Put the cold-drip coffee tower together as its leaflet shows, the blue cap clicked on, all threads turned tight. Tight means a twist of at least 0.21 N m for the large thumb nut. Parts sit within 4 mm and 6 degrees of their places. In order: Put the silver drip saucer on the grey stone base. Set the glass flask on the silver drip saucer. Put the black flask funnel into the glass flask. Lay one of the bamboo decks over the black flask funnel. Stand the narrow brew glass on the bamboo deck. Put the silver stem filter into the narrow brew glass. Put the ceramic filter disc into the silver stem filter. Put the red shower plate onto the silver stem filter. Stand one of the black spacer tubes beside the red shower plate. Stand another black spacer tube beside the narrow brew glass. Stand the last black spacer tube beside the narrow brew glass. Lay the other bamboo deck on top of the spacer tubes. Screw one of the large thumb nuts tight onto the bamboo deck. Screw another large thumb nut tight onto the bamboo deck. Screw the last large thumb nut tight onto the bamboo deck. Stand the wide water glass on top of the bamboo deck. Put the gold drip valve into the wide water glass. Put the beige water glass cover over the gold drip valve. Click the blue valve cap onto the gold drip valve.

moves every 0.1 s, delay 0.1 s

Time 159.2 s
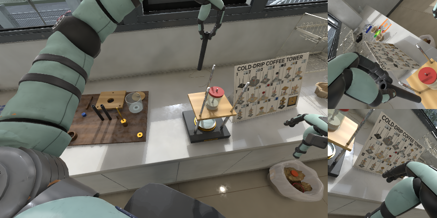C550 R589586287500600500539500592081t513490603i518589604m503590605e633546213 L537542354500600500402500479008t514474604i520454605m506453605e452532329 E522545

L514496507500481499500
L513497506501481499500
L513497506501481499500
L514497506501481499500
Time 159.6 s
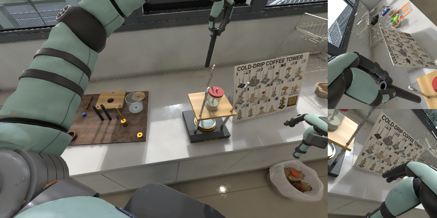C550 R589586287500600500539500592081t513490603i518589604m503590605e633546213 L544541356500600500412500452008t514474604i520454605m506453605e458528327 E522545

L514497506500482500500t500488496
L513497506500483500500
L510497505501485499500
L505497503501491499500
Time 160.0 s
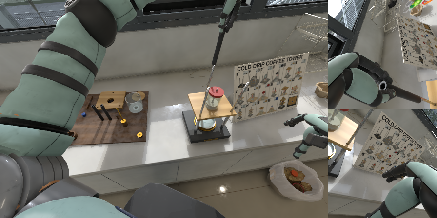C550 R589586287500600500539500592081t513490603i518589604m503590605e633546213 L551540359500600500428499431008t513474604i520454605m506453605e466523324 E522545

Lt499490497i499504499
Lt499492498i499503499m499506497
hold
L498499499
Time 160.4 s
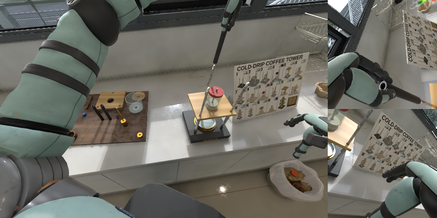C550 R589586287500600500539500592081t513490603i518589604m503590605e633546213 L552540360500600500431500427009t513474604i520454605m505453605e468522323 E522545

Lt500491498m500505498
L499501499
L499505499501500500500
L498507500
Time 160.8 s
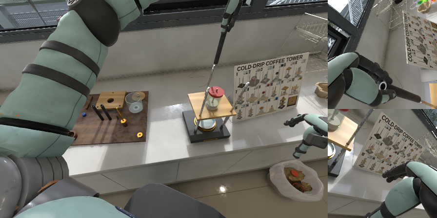C550 R589586287500600500539500592081t513490603i518589604m503590605e633546213 L552540360500600500431500427009t513474604i520454605m506453605e468522323 E522545

L498506500501500499500
L498505499
L498504499500500500500
L499504499
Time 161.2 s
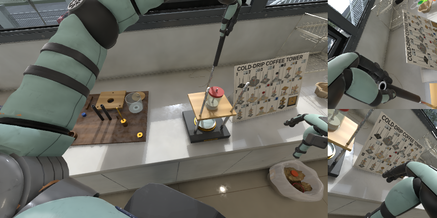C550 R589586287500600500539500592081t513490603i518589604m503590605e633546213 L552543360501600502431502427009t513474604i520454605m506453605e467524324 E522545

L499504500t500489497m499506497
Lt500487496i499503499m499507497
Li499504499
Lt501487496
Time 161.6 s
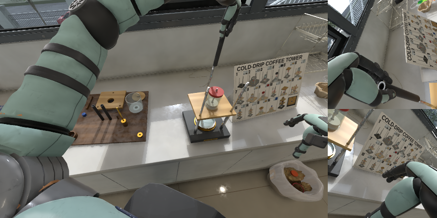C550 R589586288500600500539500592081t513490603i518589604m503590605e633546214 L552544360501600502431502427008t513474604i520454605m505453605e467524325 E522545

L499501500
L499498499
L498495499
L498491500
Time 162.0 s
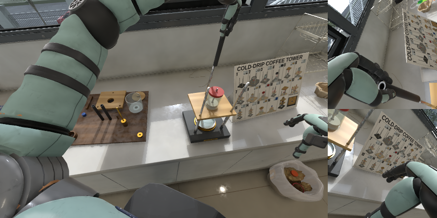C550 R589586287500600500539500592081t513490603i518589604m503590605e633546213 L552543360500600502431501427008t513474604i520454605m505453605e467524324 E522545

L498490499t500491498i500502499m500506498
hold
L498497498m500506497
hold
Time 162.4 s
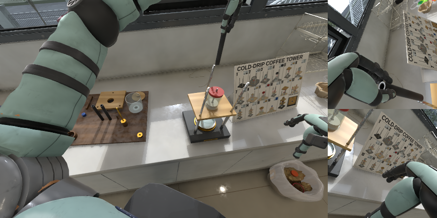C550 R589586287500600500539500592081t513490603i518589604m503590605e633546213 L552541360501600501431501427009t513474605i520454605m506452606e468523324 E522545

hold
hold
hold
L497499500
hold
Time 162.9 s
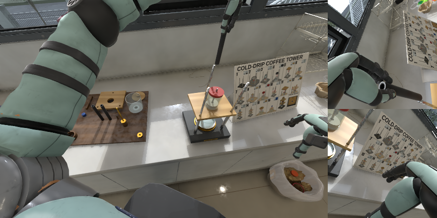C550 R589586287500600500539500592081t513490603i518589604m503590605e633546213 L552541360500600501431501427009t513474605i520454605m506452605e468523324 E522545

L498498500
hold
hold
L499497497503500503500
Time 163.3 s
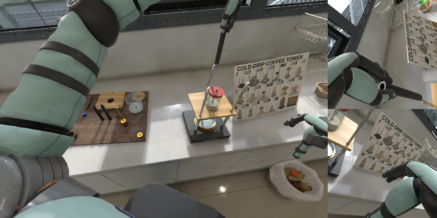C550 R589586287500600500539500592081t513490603i518589604m503590605e633546213 L551541360501600501431501427009t513474605i520454605m506452605e468523324 E522545

L500496496505500506500
hold
L499498498501500501500
hold
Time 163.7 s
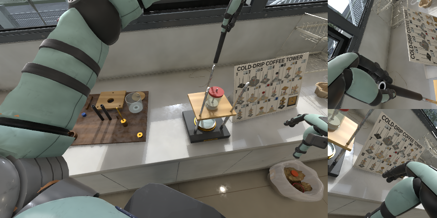C550 R589586287500600500539500592081t513490603i518589604m503590605e633546213 L552540360495600506431501427009t513474605i520454605m506452605e469521323 E522545

hold
L498503500
L498506500500500501500
L498506500
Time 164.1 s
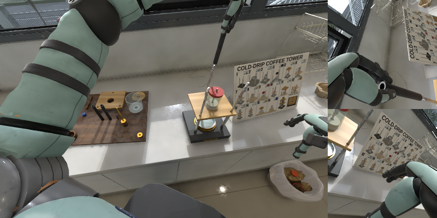C550 R589586287500600500539500592081t513490603i518589604m503590605e633546213 L552542360495600506431501427009t513474605i520454605m506452605e469522323 E522545

L498505499
L498504499
L498503499
hold
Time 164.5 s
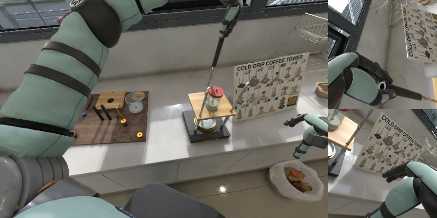C550 R589586287500600500539500592081t513490603i518589604m503590605e633546213 L551544360494600506431500427009t513474605i520454605m506452605e469523323 E522545

hold
hold
L499504499
L499510498
L499517499
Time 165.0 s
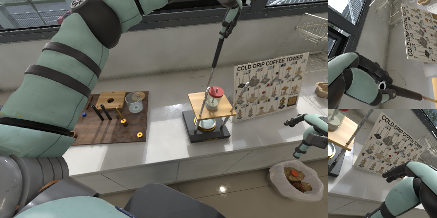C550 R589586287500600500539500592081t513490603i518589604m503590605e633546213 L552546360494600506431500427009t513474605i520454605m506452605e468524324 E522545

L498521500
L498524499
L498525499
L499525499
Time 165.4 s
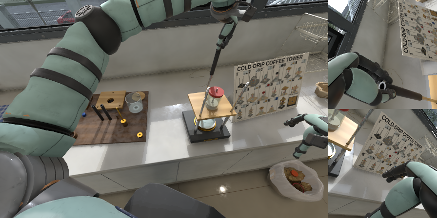C550 R589586287500600500539500592081t513490603i518589604m503590605e633546213 L552555360494600506431500427009t513474605i520454605m506452605e467529326 E522545

L499525499
L498525499
L498526499
L498525499
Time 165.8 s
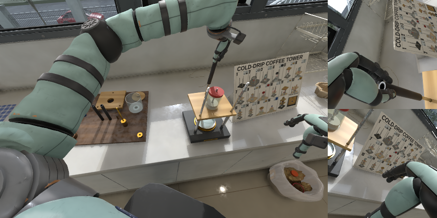C550 R589586287500600500539500592081t513490603i518589604m503590605e633546213 L552567360494600506431500427009t513474605i520454605m506452605e465535328 E522545

L499524499
L499520499
L499515499
L498510499
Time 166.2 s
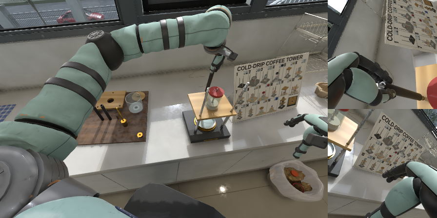C551 R589586287500600500539500592081t513490603i518589604m503590605e633546213 L552578360494600506431500427009t513474605i520454605m506452605e464541329 E522545

L498505499
L498502499
hold
hold
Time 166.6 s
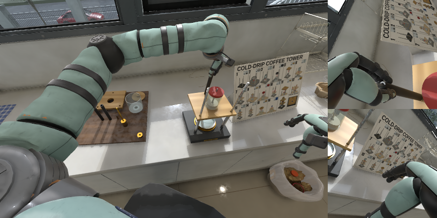C550 R589586287500600500539500592081t513490603i518589604m503590605e633546213 L552582360494600506431500427008t513474605i520454605m506452605e464543329 E522545

hold
Lt500495499i500501500m500503499
Lt499500500i500501500m500501500
Lt500501500i500499500m500499500
Lt500502500i500498500m500498500
Lt500502500i500497500
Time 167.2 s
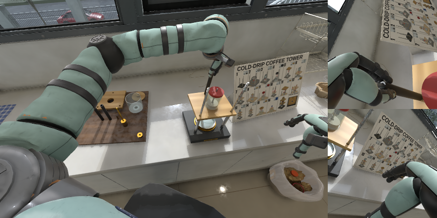C550 R589586287500600500539500592081t513490603i518589604m503590605e633546213 L552582360494600506431500427010t513475605i521453606m506451606e464543329 E522545

Lt500503500i500497500m500497500
Lt500507500i500490500m500491500
Lt500504500
hold
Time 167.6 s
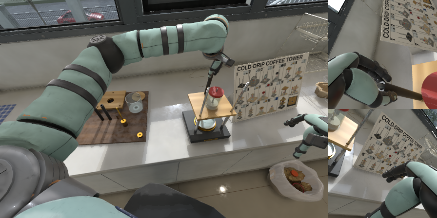C550 R589586287500600500539500592081t513490603i518589604m503590605e633546213 L552582360494600506431500427022t513480605i521446606m506445606e464543329 E522545

Lt500499500
hold
hold
Li499500500
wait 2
L499489499t500502500i500498500m499498500
L499479499
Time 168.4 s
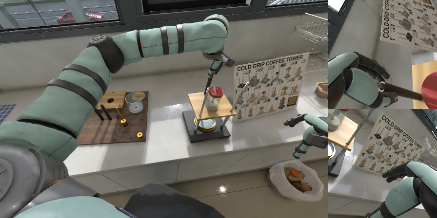C550 R589586287500600500539500592081t513490603i518589604m503590605e633546213 L552582360494600506431500427026t513480605i520442606m506441606e464543329 E522545

L498474499
L498471499
L496473500500499500500
L491478501500497500500
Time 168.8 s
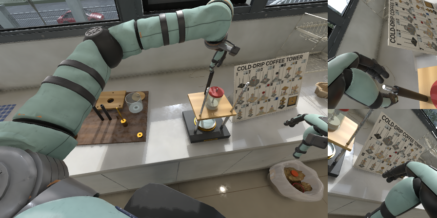C550 R589586287500600500539500592081t513490603i518589604m503590605e633546213 L552572360494600506431501427030t513482605i520440606m505439606e464537328 E522545

L479489504500493499500
L466500507500489499500
L456510509499487500500
L451514510499485500500
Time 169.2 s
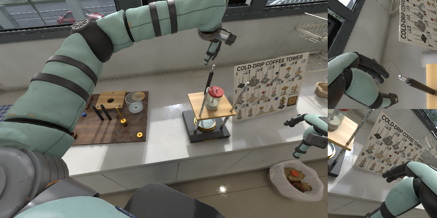C550 R588586287499600500539500592081t513490603i518589604m503590605e633546213 L543567362494600506439501421030t513482605i520440606m505439606e457534329 E522545

L450517511499484499500
L450518511499484499500e464500497
L450518509499485500500e465500495
L451517507499486500500e466504494
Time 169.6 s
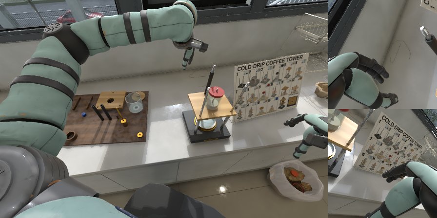C550 R589586287500600500539500592081t513490603i518589604m503590605e633546213 L522575367495600503459501409030t513482605i520440606m505439606e441535329 E522545

L451517506499488500500
L450517504499491500500
L449517502499493499500
L450517500500495499500
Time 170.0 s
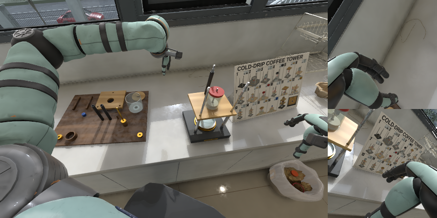C551 R589586287499600500539500592081t513490603i518589604m503590605e633546213 L500583370496600502476500403030t513482605i520440606m505439606e424537325 E522545

L450516497
L450516494499501500500
L451515492499504499500
L451515490499505499500
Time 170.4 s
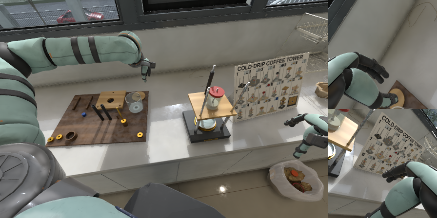C551 R589586287500600500539500592081t513490603i518589604m503590605e633546213 L478591370497600501480501402030t513482605i520440606m505439606e406538316 E522545

L451515488500507500500
L452515487500509500500
L452514486499510499500
L451514486499510499500
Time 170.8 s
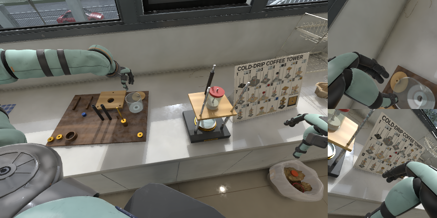C551 R589586287500600500539500592081t513490603i518589604m503590605e634546213 L457598366498600501469501405030t513482605i520440606m505439606e391536301 E522545

L452515486499510499500
L453515487499510499500
L454514488500510499500
L458512488500509500500
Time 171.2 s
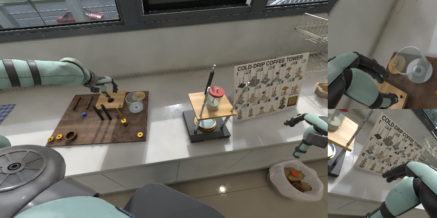C550 R589586287500600500539500592081t513490603i518589604m503590605e634546213 L435606360500600500455500411030t513482605i520440606m505439606e385530287 E522545

L468508491500507500500
L480505494500505500500
L491502497
L498499498
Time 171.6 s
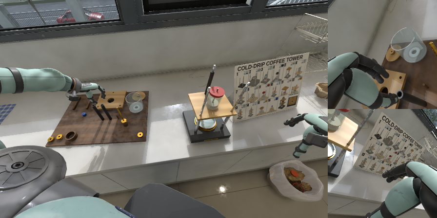C550 R589586288500600500539500592081t513490603i518589604m503590605e634546213 L421610357501600500446501416030t513482605i520440606m505439606e383527281 E522545

hold
hold
hold
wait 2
L502498498
